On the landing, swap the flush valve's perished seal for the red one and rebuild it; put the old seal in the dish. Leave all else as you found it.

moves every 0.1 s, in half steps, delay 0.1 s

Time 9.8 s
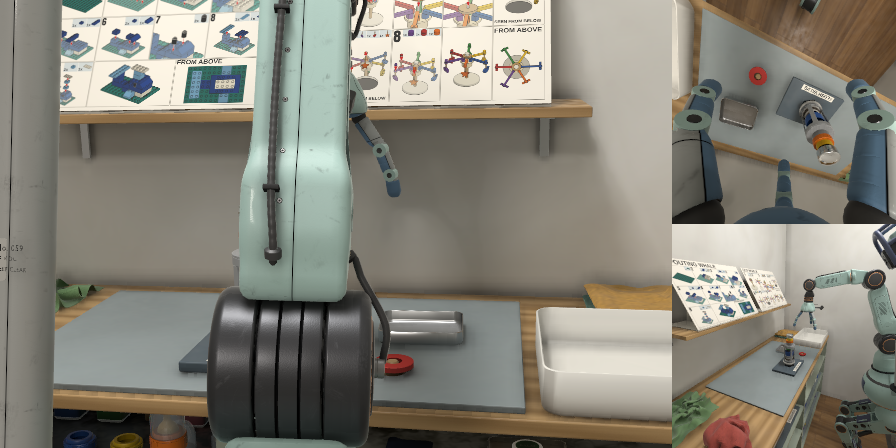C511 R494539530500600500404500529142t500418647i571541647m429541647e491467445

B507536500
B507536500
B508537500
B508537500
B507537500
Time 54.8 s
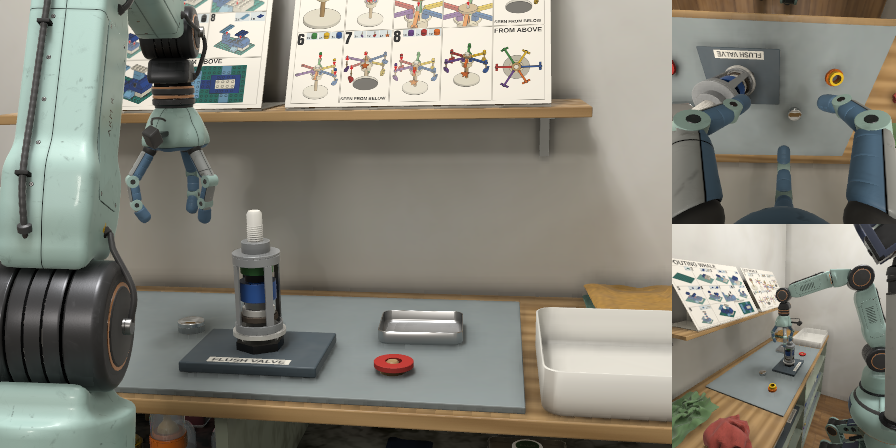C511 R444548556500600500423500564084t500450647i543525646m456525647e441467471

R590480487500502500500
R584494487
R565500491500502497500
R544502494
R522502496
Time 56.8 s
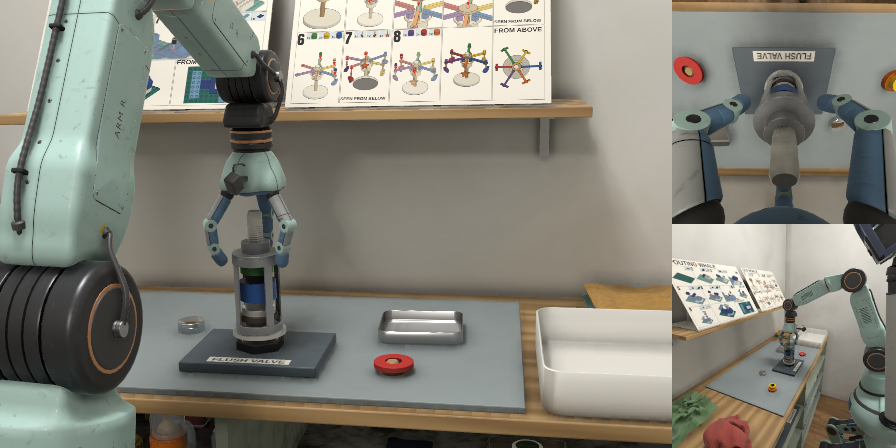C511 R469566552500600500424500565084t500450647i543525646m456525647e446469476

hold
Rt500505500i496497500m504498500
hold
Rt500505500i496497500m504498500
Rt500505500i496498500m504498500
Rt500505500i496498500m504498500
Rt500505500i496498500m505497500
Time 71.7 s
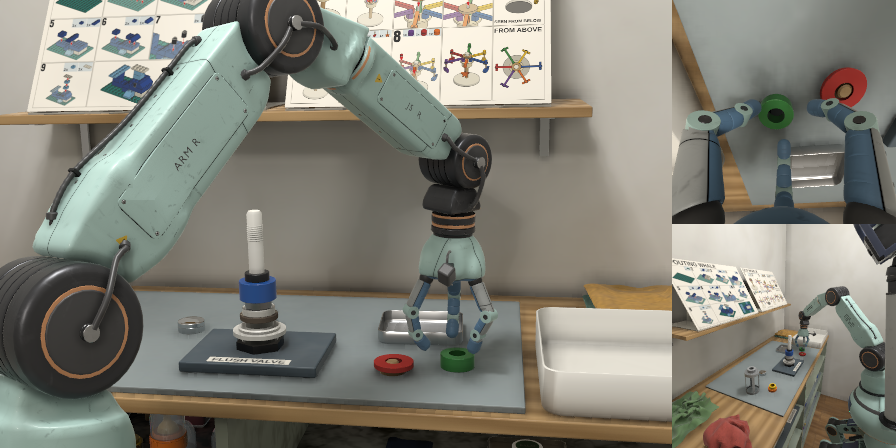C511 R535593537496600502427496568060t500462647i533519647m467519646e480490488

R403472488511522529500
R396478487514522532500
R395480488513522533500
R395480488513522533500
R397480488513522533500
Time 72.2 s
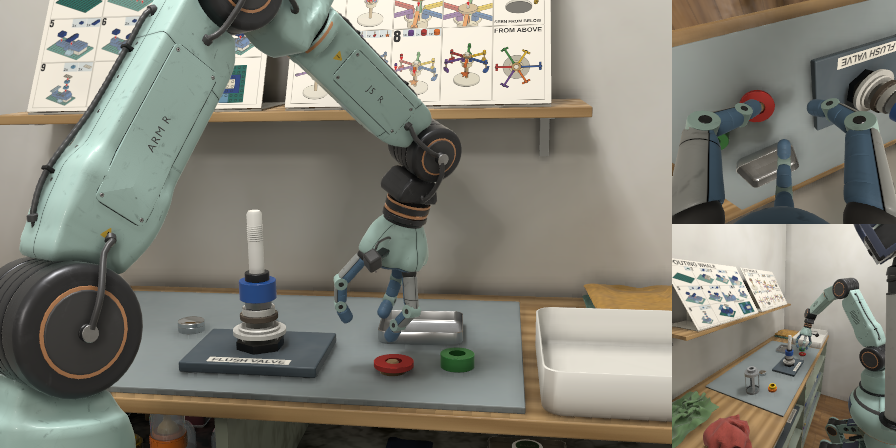C511 R507586534471594517447470579060t500462647i533519647m467519646e471479480

R402480486514522532500
R407484486511520529500
R427488491508516524500
R453492495506510517500
R476496497
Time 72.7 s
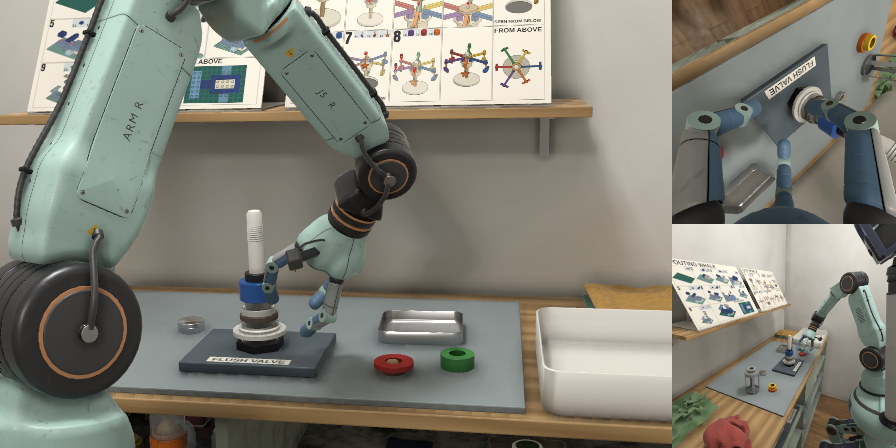C511 R482581532453582534472450582060t500462647i533519647m467519646e461471472

hold
hold
hold
Rt500505503i496497502m490506501
hold
Rt500505503m490506501
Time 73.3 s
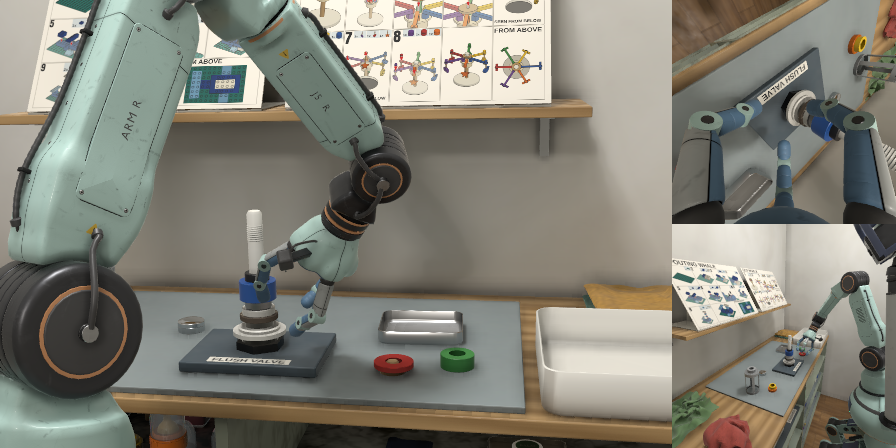C511 R481581532452581534473450582061t500464648i531518648m463522647e461471472

Rt500508500i496498501m490506500
Rt500510499i496498501m489506499
Rt500511499i495497501m489506499
Rt500510499i494497500m491505499
Rt500510499i494496500
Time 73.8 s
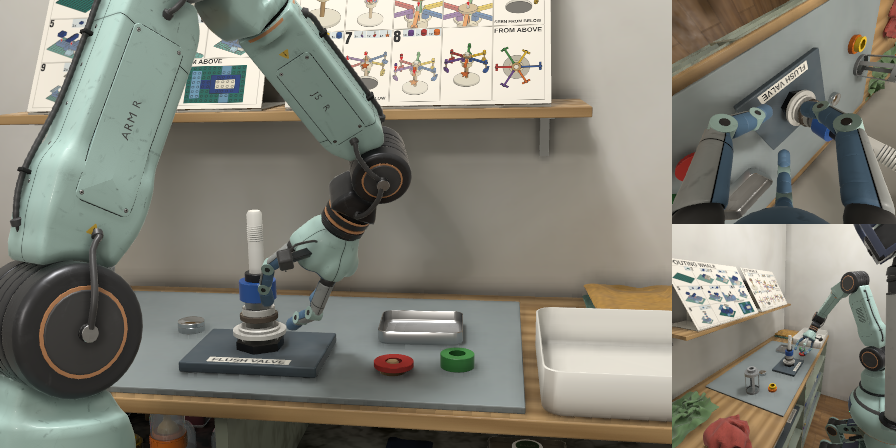C511 R481581532452581534473450582059t500478649i525515650m447530647e461471472

Rt500509498i493496499m495503500
Ri493496499m496502500
Ri493496498m497502500
Ri493496498m497502500
R497502503i493496498m497502500
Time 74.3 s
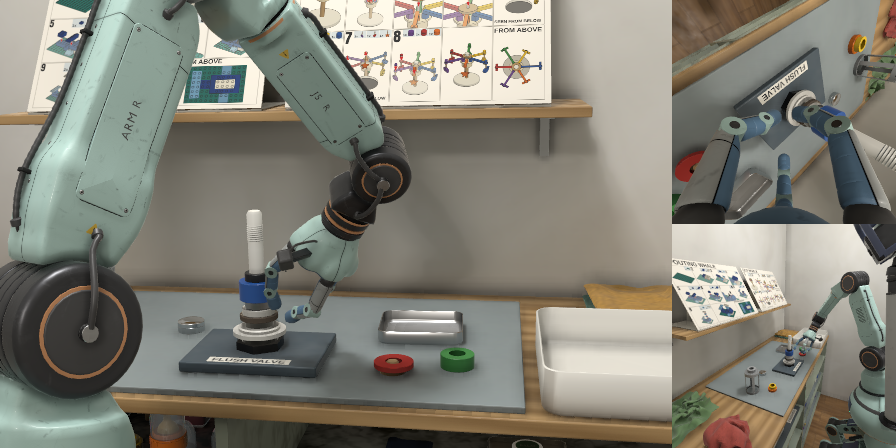C511 R482581532452581534473450582050t500488647i516509648m441534647e461471472

R484508512m497502500
R467518521m497502500
R452526535m497502500
R445528539m497502500
R451524536m497501500
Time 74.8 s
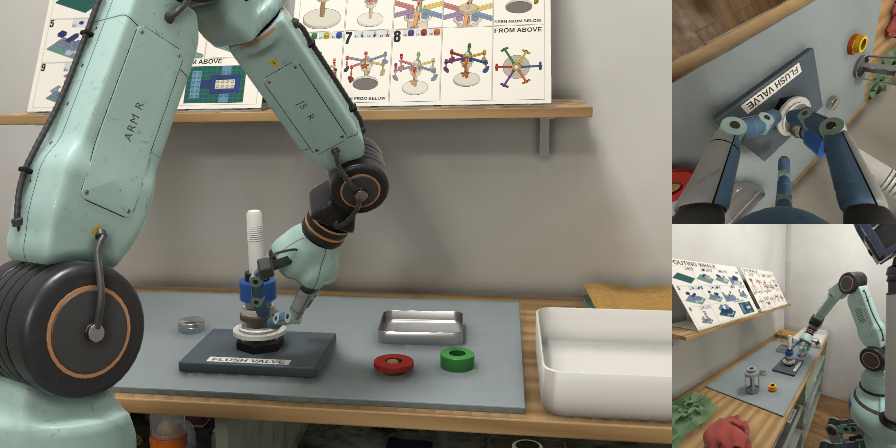C511 R473585538452581534472450582049t500488647i510506646m436537647e460472474

R463516529
R471510523
R477508517
R486504509
hold
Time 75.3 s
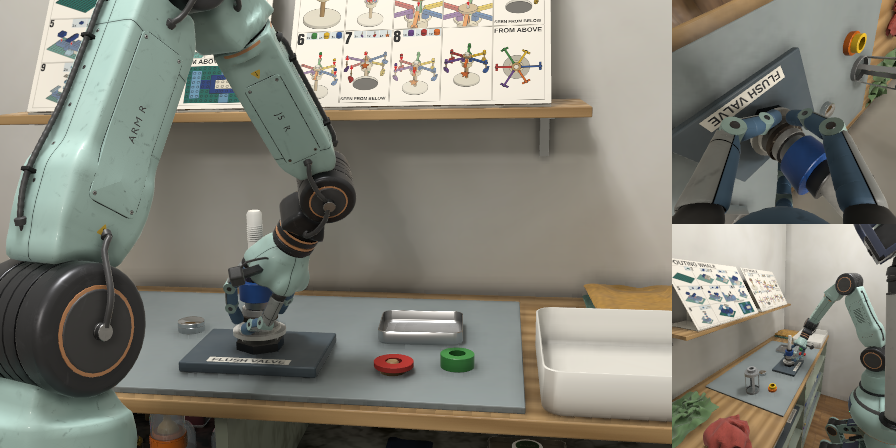C511 R464589544452581534472450582051t500488647i510506646m434538647e458473478

hold
R501500501t500505500i496498500m504498500
R503500503
R504500504t500505500i496498500m504498500
Rt500505500i496497500m504498500
R500500503i499499500m504498500
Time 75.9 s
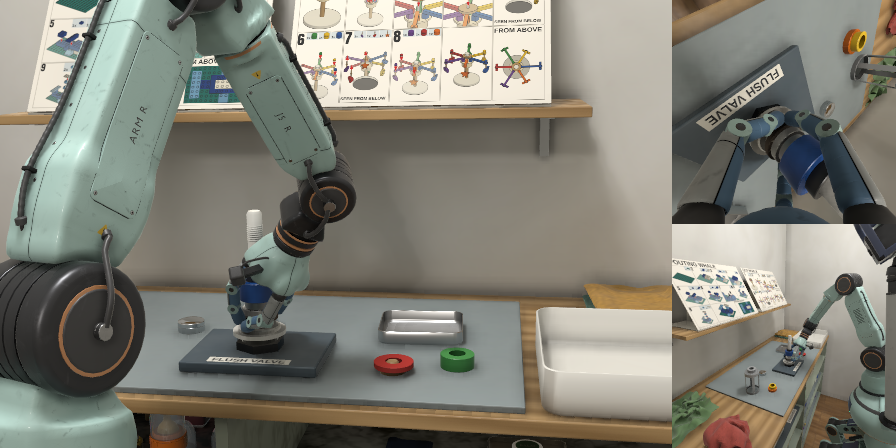C511 R465589545452581534473450582043t500492647i508504647m438536647e458473479

R500500503t500501499m504498500
Rm504498500
Rm504498500
Rm504498500
Ri499500499m504498500
Rm504498500
Rt500506497i491495495m507496501
Rt500517490i478488485m522487500
R501498501t500526482i468482472m537478494
R503496500t500527480i467481469m541476492
R503494500
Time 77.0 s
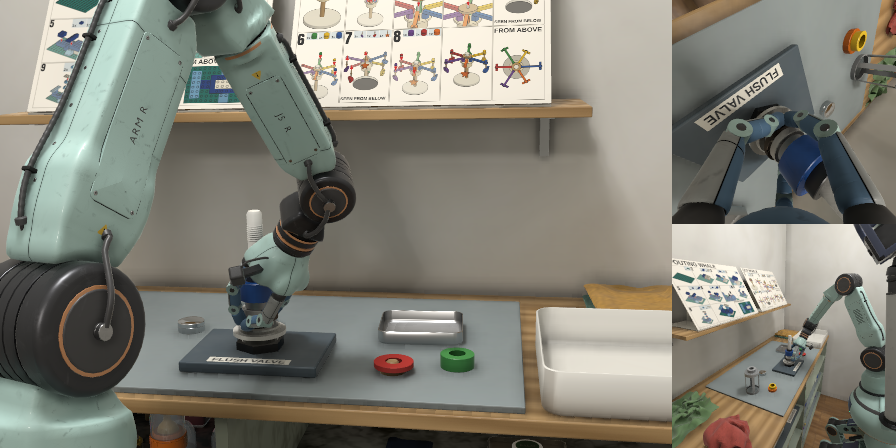C511 R465589545452581534473450582033t500494646i506503646m447531647e458474479

R503492500
R503490500501502501500
R501488499
R501488499
R503490500m542478491
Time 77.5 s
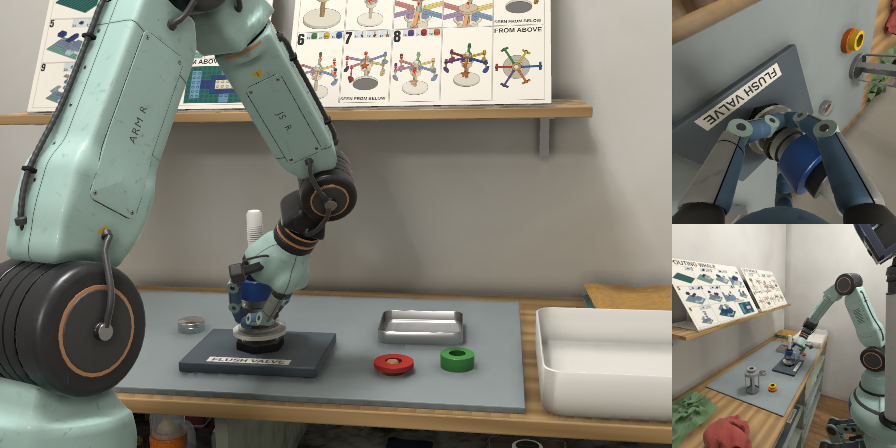C511 R465588545452581534473450582033t500495646i505503646m446529647e458473479

hold
R503492500501500499500
hold
Rm542479491
hold
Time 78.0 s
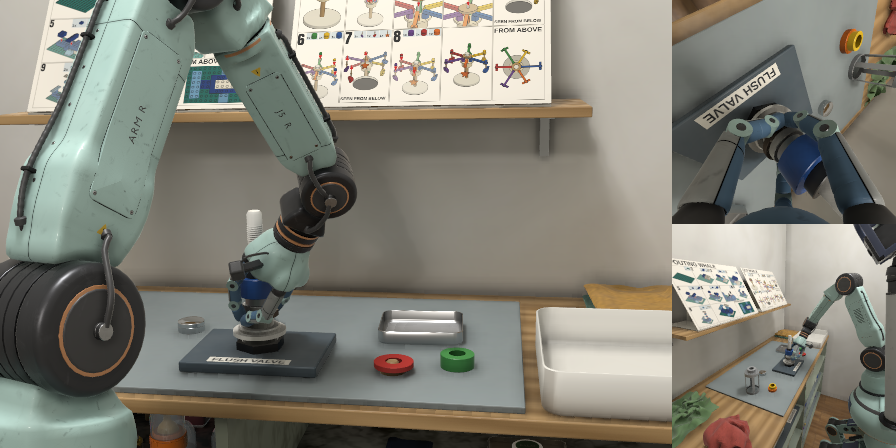C511 R465587545452581533473450582032t500495646i505503646m446529647e458473478

R503486500
R501478499
R501472499
R503468500m543480491
R503458500
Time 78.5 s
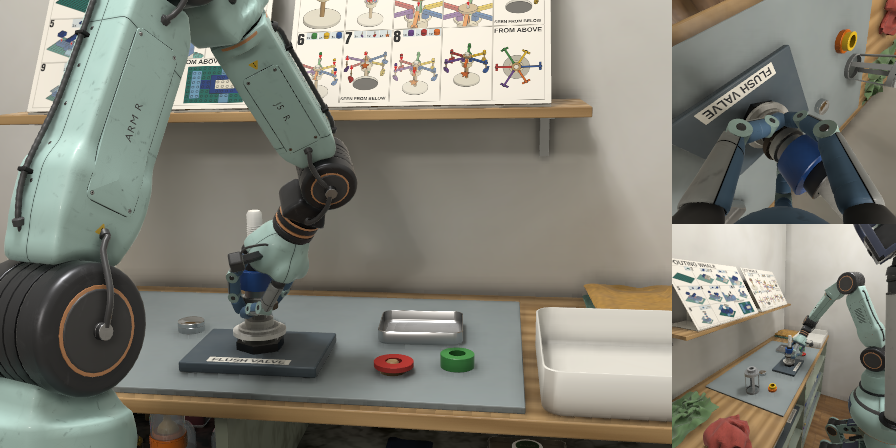C511 R465584545452581533473450582032t500495646i505503646m446529647e457472477

R503444497
R503438497
R503440500
R503450500
R504462498
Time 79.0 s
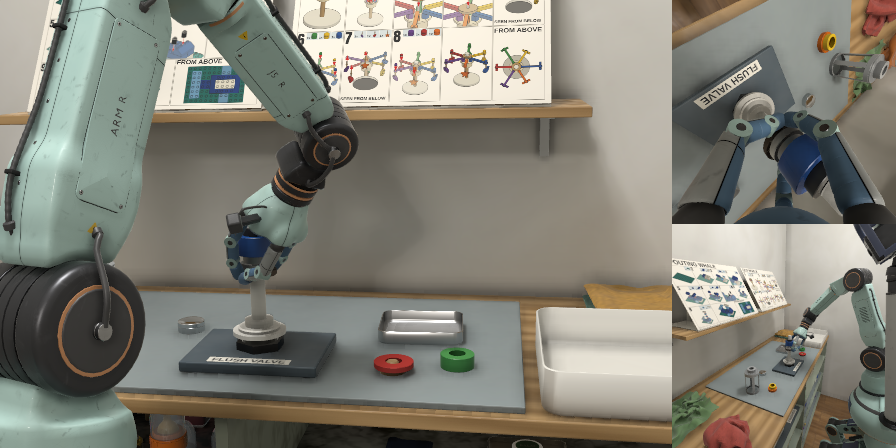C511 R465571545452581533473450582032t500494646i505503646m447530647e452468471

R503476497
R501488499
hold
hold
R500502500t500495498i499500496m493504500
Rt500490498i507505500m492505500
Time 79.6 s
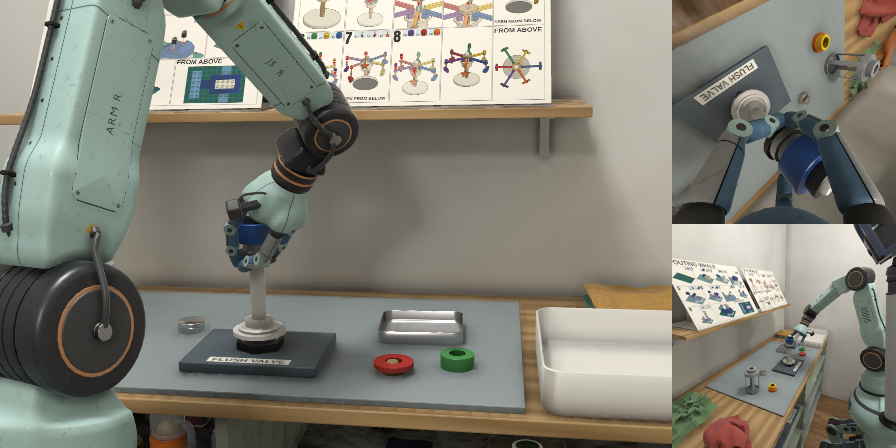C511 R465567545452581533473450582032t500495646i505503646m447531647e451467469

Rt500489499i507505500m491505500
Rt500484502i507505499m492505499
Rt500482503i507505499m494504500
R500500500t500481503i509505500m495503500
Rt500483501i511506502m497501500
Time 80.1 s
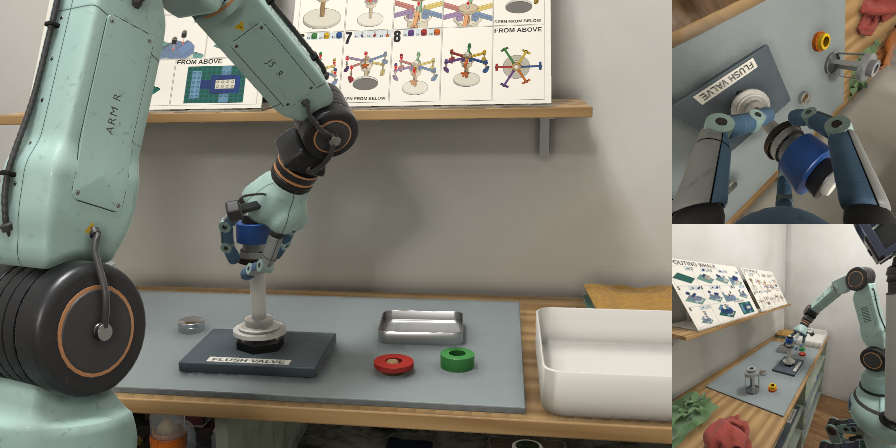C511 R465568545452581534473450582059t500476646i513508644m437537647e451467468

Ri512507502
Ri512507502
Ri512507501
Ri510505500
hold
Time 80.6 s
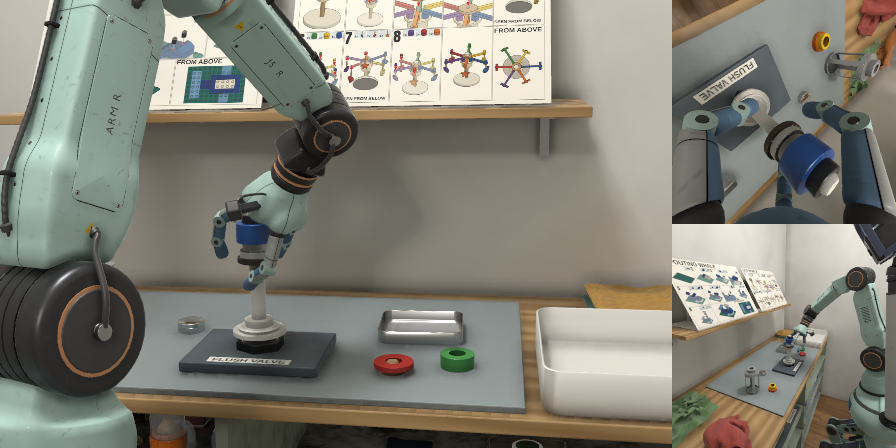C511 R465568545452581534473450582085t500459647i530517647m434538647e451467468

R500498500t500499500i504502500m504497500
R503484500497494492500m510494500
R506470503494488483500
R506460505489482476500m509495500
R506456508487480472500m509495500
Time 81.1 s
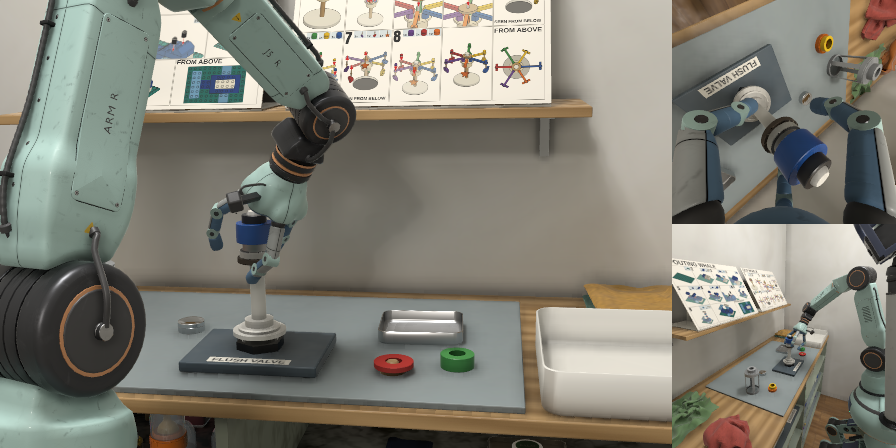C511 R466564545456585530466453582084t500458647i536521647m442533647e449466467

R505456513487480472500m509495500
R502460515487480472500m509495500
R502462515487480472500m510495500
R502462515487478472500m510494500
R502464515489478471500i499500500m505497500
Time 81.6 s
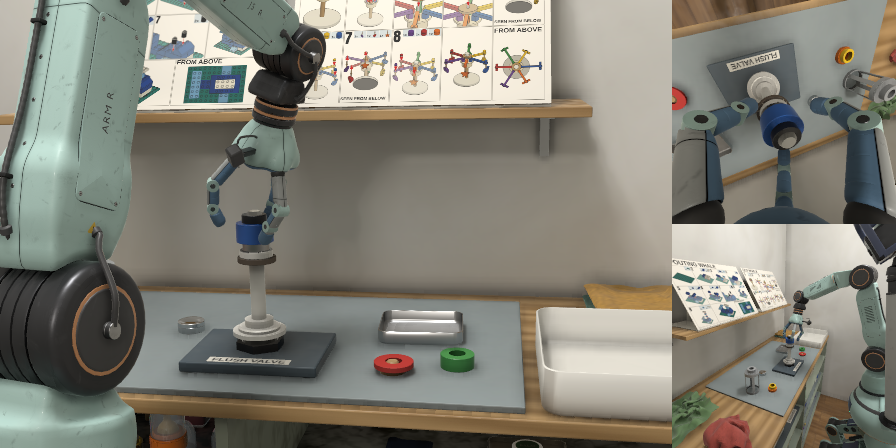C511 R468552548478597511439478576074t500458647i536521647m456526647e446466467

R502464515490480472500t500506499i492496498m505497499
R501468514489482476500t500499500i500500499m504498500
R501474511491486481500t500499500i502501500
R500486506497494489500i504502501
R499496501500498497500
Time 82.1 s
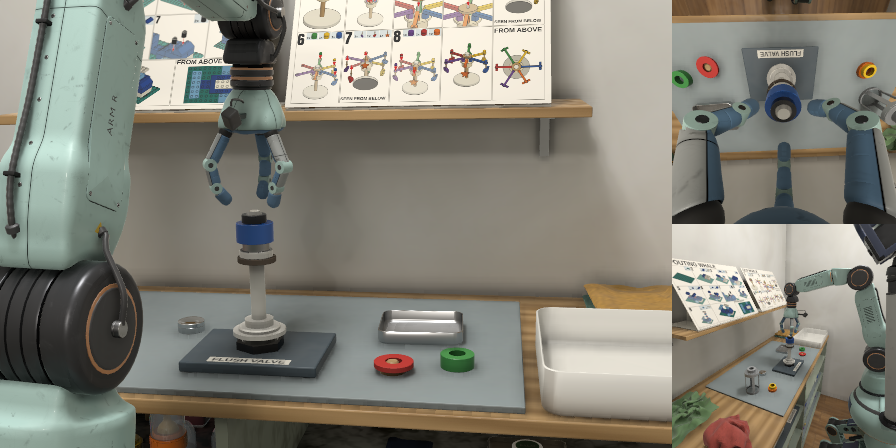C511 R469544552498600500425499567067t500459646i534520646m463522647e445467470

hold
hold
hold
hold
R501516499
R500534500
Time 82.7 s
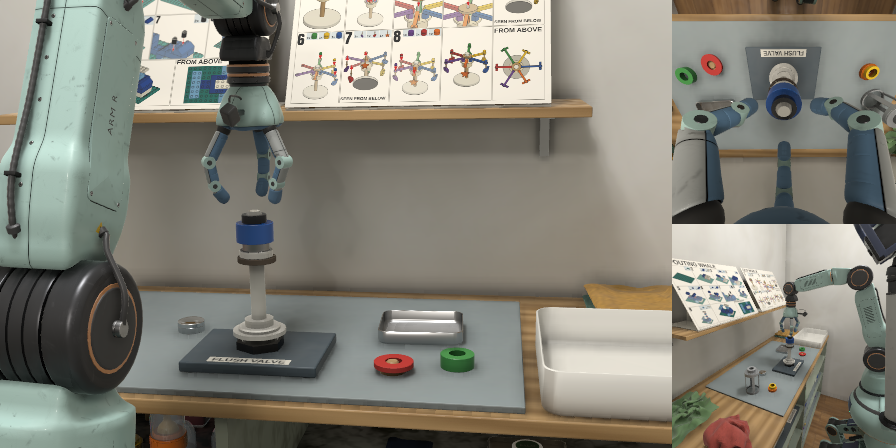C511 R469544552500600500425500566068t500458646i536521647m464521647e445467470

R500544500
R500546500
R500536500
R500524500
R500512500
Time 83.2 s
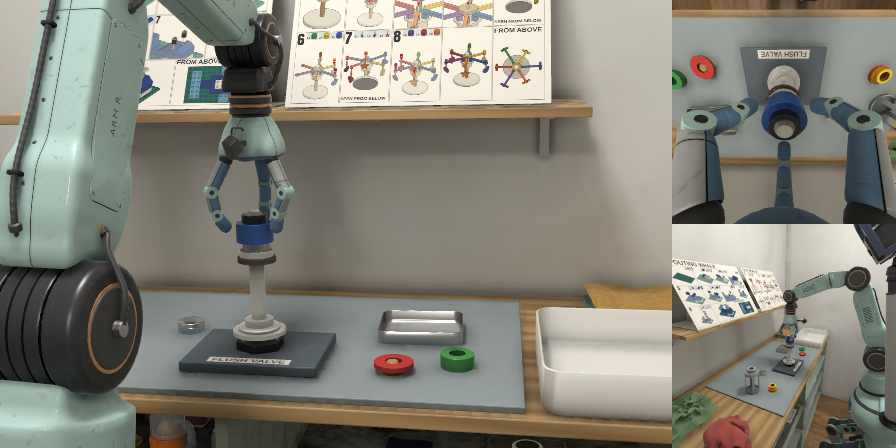C511 R469554552500600500425500566068t500458646i536521647m464521647e445468472

R500504500
hold
hold
Rt500505500i496497500m505497500
hold
Rt500505500i496498500
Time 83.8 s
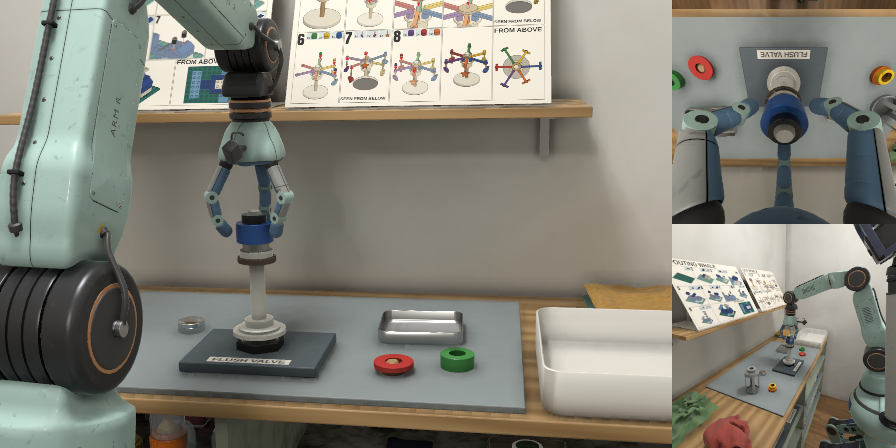C511 R469556552500600500425500566064t500461647i535520647m466520647e445468472

Rt500505500i495498500m505497500
Rt500505500i495498500m505497500
Rt500505500i495497500m505497500
Rt500502500i499499500m505497500
Rt500503499i495497498m505497498
Rt500510497i487492495m513492495
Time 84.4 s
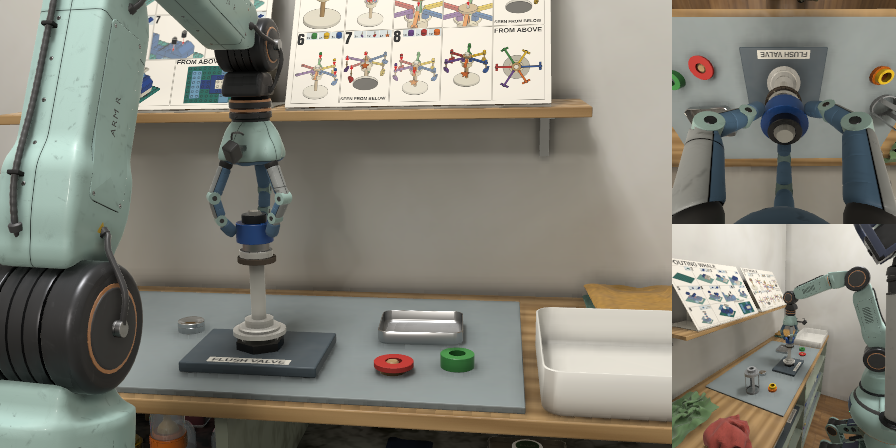C511 R469555552500600500425500566051t500467647i530518647m472517647e445468472

Rt500516494i479488491m520488491
R500498500t500517494i479488491m520488491
R500482500
R500462500
R499434499
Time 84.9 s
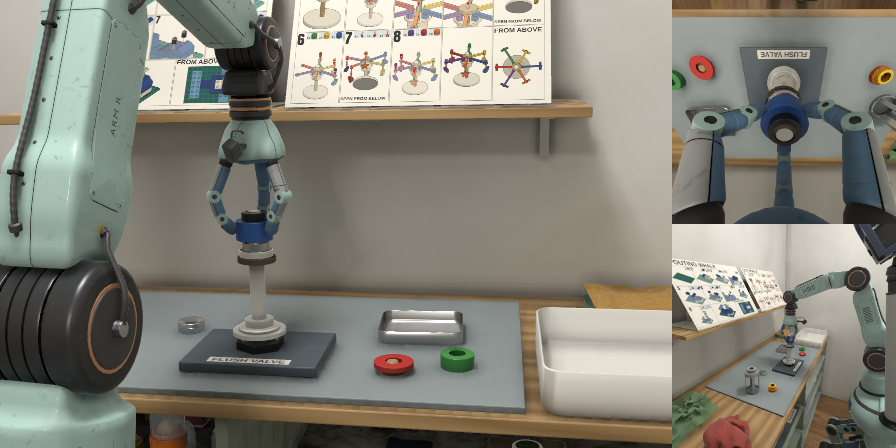C511 R469554552500600500425500566048t500468646i529517646m473515646e445468472

R491418498
R460440491
R426474484
R408508482
R411536482
